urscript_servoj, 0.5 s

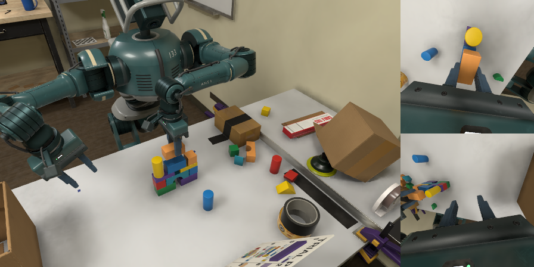R joints 99 67 -77 86 111 -106 16, 448 -363 235, -5 32 -95, 17 -93 -32, 46. L joints 102 -1 -90 81 102 -93 -7, 409 -88 170, 0 1 -100, -100 0 0, 33. Torso joints 263. Base. Camera 999 -353 744, -67 41 -63, 52 85 0
servoj([1.7283, 1.1640, -1.3525, 1.5000, 1.9456, -1.8558, 0.2827]) # right
rq_move(148) # right
servoj([1.7885, -0.0176, -1.5674, 1.4224, 1.7882, -1.6168, -0.1273]) # left
rq_move(178) # left
set_torso([0.263])
set_base([0.000, 0.000, 0.0000])

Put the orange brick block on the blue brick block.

servoj([1.7290, 1.1627, -1.3523, 1.4982, 1.9461, -1.8569, 0.2828]) # right
servoj([1.7645, -0.0044, -1.5891, 1.4416, 1.7670, -1.5735, -0.1258]) # left
rq_move(255) # left
